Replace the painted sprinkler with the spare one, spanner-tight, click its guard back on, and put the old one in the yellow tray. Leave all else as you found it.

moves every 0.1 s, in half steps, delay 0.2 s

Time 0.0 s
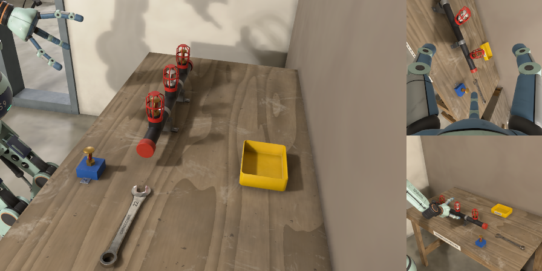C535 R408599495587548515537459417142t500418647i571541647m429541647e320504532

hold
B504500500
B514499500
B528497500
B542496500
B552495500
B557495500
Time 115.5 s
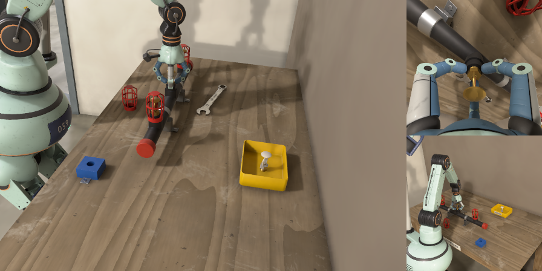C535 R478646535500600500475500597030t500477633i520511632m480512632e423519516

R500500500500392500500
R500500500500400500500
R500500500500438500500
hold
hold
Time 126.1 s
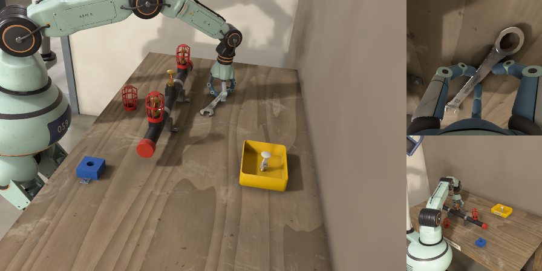C535 R523673574492600503593508463038t500496637i528528633m472527632e456576540

hold
R500492498
R502476499500502500500
R503460495500514500500
R504446491500528500500t500519483
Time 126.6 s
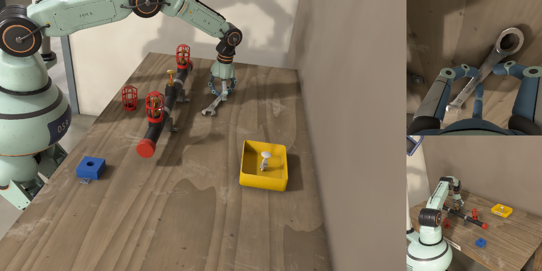C535 R524671573493600503592508463039t500501637i528530633m472530633e456574539

R505440487500534500500
R508442484500534500500
R513444483498534501500
R514448479498536501500
R515448475500536500500
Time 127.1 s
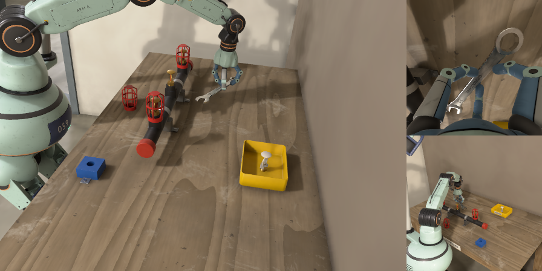C535 R525658570494600505579508439038t500500637i528529633m472530633e454566536

R516450471500536500500
R519452468500536500500
R518458463500534500500
R517464457500534500500
R514472452500536502500
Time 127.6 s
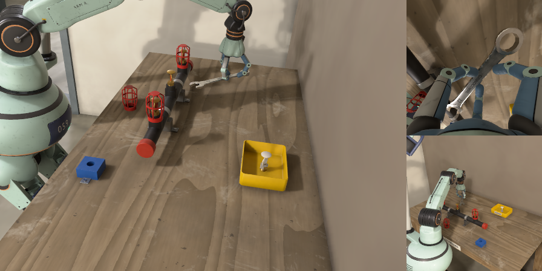C535 R531643562497600507551508414038t500500637i528529633m472529633e453559530

R505488448500536502500
R495502449500536502500
R480512458500532502500
R471516470500528500500
R470512480500518500500
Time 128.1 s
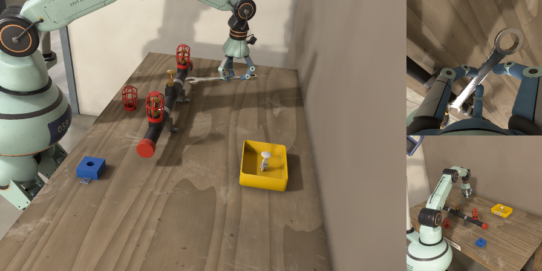C535 R531641549498600509520509402038t500500637i528529633m472529633e452553523

R474504487500508502500
R487500495
hold
hold
R496498499502500500500
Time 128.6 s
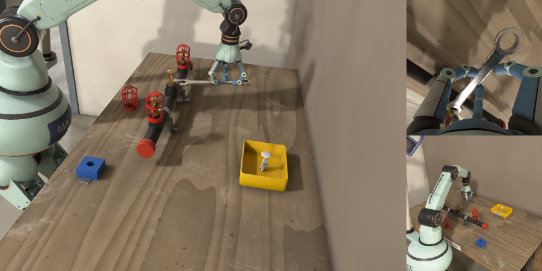C535 R526643545499600509511509401038t500500637i528529633m472529633e449547521

R495498497510498502500
R493496494512496503500
R493498494
R490498498
R490498499
R492498498
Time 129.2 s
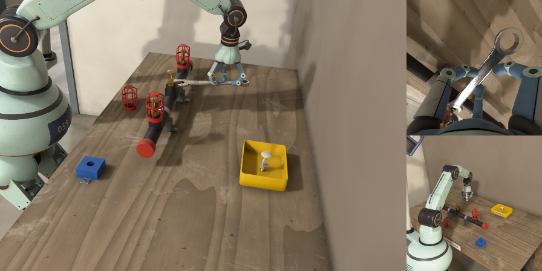C535 R524643545498599515513515402038t500500637i528529633m472529633e448546519

R500498500
hold
hold
hold
hold
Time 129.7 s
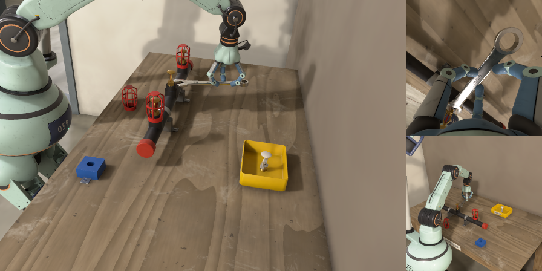C535 R524643545498599515513515402038t500500637i528529633m473529633e448546519

hold
R498500500
R496500499506500501500
R494498499510498502500
R494498499508498502500
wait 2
